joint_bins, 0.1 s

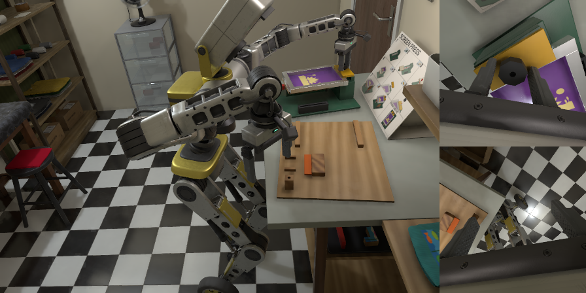R joints 10 116 17 110 125 -104 56, 300 -380 310, 0 1 -100, -51 -86 -1, 110. L joints 86 75 -73 70 -96 103 152, 425 552 149, -1 0 -100, -38 -92 0, 49. Torso joints 345. Base. Camera 466 -1007 836, -34 74 -58, 94 32 -13

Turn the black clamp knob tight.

128 128 128 128 128 128 128 255 128 128 128 128 128 128 129 21 128 128 128 128
